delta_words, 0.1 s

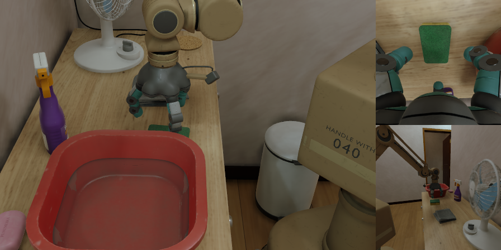R -38 526 744, 0 100 0, -59 0 -81, 91, tips 0 -56 120, 48 28 120, -48 28 120. Camera 624, 2 60 80, 100 -3 0

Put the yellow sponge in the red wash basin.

R left 2 down 38 away 5 ccw 1 open 1t500500500i500500500m500500500
